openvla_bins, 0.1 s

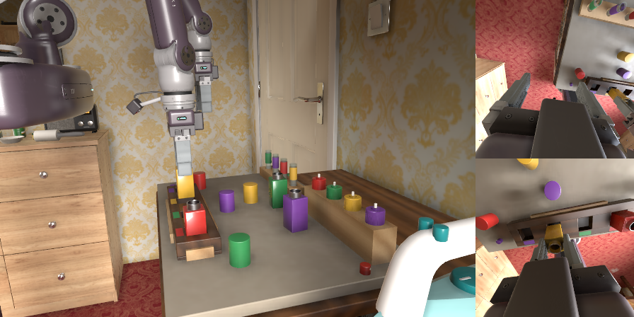R -113 19 709, 4 97 22, 24 21 -95, 33. L -98 -149 976, 5 97 22, 24 21 -95, 94. Base. Camera 291, -4 -97 -22

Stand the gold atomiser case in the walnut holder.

128 132 129 128 128 128 63 128 128 128 128 128 128 255 128 128 128
